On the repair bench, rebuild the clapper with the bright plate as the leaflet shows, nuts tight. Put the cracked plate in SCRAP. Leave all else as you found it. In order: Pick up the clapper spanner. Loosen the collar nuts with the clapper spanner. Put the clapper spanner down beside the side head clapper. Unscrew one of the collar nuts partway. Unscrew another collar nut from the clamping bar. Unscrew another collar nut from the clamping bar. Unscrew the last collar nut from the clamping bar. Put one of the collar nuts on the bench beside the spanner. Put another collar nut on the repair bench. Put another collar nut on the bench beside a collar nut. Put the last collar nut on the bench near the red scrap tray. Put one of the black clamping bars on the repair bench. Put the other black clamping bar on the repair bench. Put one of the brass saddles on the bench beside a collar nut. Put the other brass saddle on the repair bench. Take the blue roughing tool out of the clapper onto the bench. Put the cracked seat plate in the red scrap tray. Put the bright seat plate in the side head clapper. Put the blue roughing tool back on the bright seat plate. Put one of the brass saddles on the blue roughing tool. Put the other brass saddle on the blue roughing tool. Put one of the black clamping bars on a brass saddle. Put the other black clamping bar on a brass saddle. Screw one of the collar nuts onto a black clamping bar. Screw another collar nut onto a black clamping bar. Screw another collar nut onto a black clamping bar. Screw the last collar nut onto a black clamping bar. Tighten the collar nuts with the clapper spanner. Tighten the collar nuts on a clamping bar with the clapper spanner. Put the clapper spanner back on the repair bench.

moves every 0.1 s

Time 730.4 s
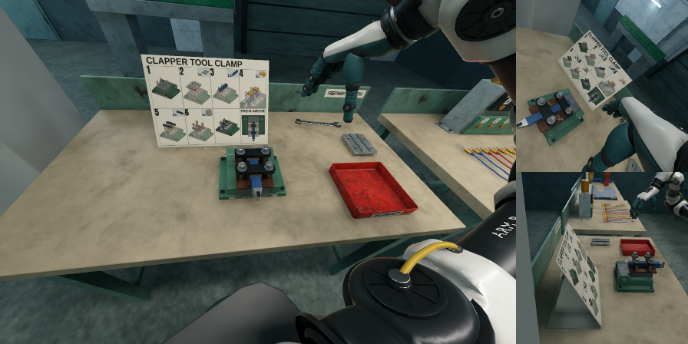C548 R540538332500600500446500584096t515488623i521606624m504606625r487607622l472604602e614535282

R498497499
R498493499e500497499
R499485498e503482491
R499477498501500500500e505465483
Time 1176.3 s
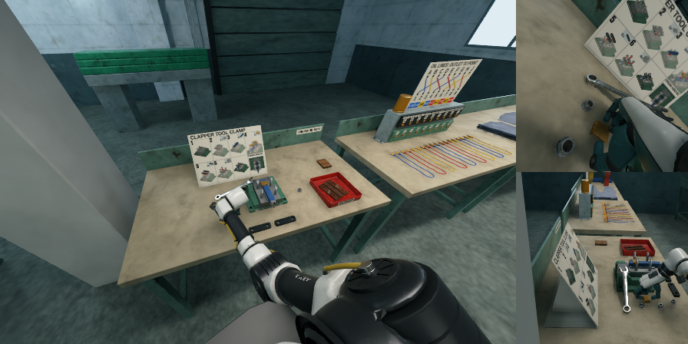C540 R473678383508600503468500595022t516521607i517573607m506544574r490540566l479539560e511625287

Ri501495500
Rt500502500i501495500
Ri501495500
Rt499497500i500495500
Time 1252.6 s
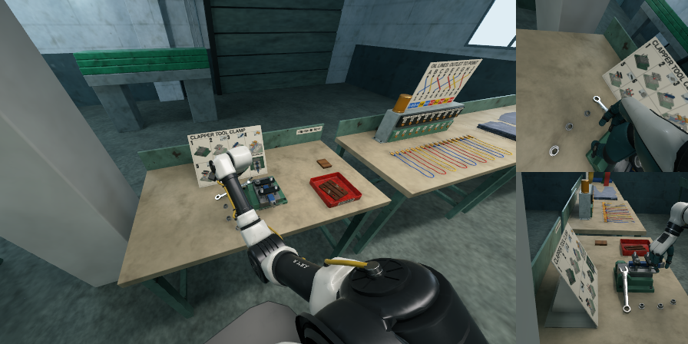C540 R472638372514599490430517569017t515524624i515569625m506543574r490540566l479539559e509619296

R489533489511472503500
R490534489511472502500
R489537490512473502500
R489540490513474502500
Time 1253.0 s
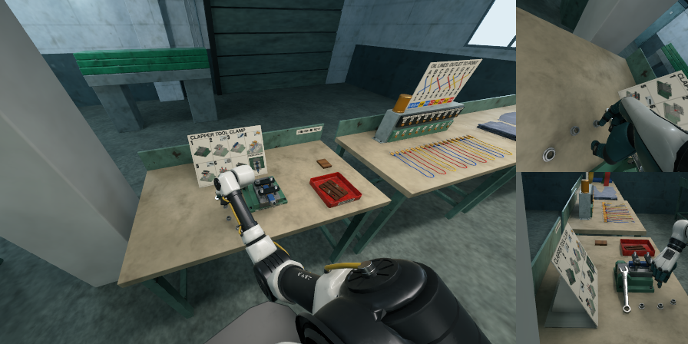C540 R468653370511599511409506540017t515524624i515569625m506543574r490540566l479539559e514625288

R491536491512478503500
R494527493510484502500
R496515496507490502500
R497506497503495501500
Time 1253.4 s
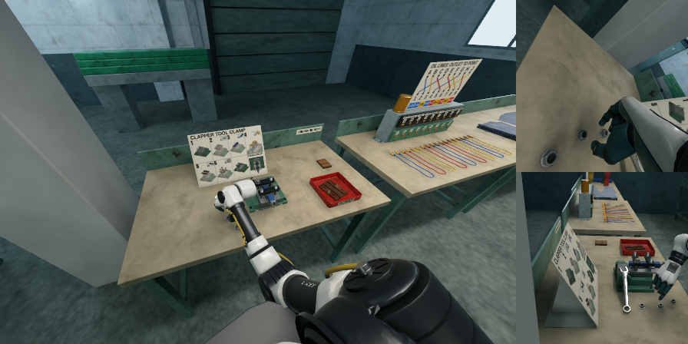C540 R465663368505597524402500521017t515524624i515569625m506543574r490540566l479539559e517629283

R499501498
hold
hold
R500499499
R500502499
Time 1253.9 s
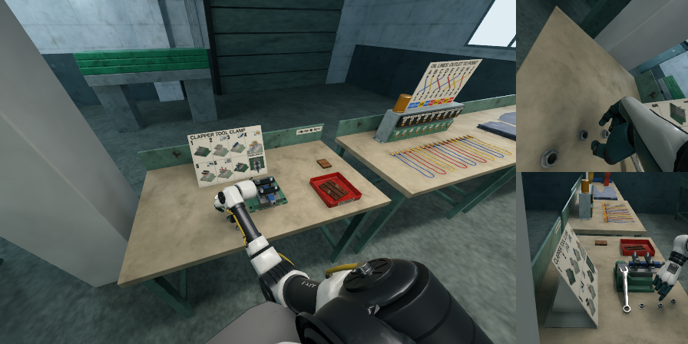C540 R465663368505597524402500520017t515524624i515569625m506543574r490540566l479539559e517629283

R501507499
R501515499
R502521499
R501521498
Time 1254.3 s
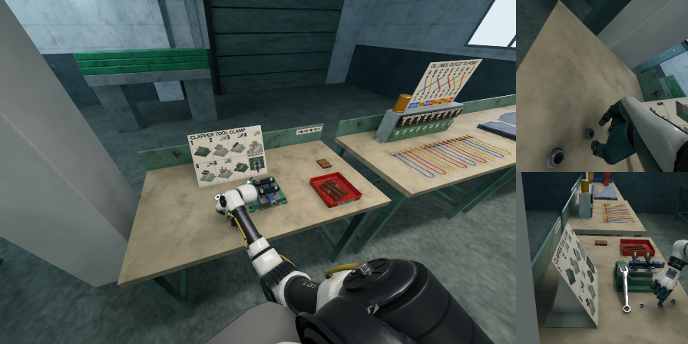C540 R466670368505597524402500520017t515524624i515569625m506543574r490540566l479539559e518629282

R501517498
R500510499
R500506499
hold
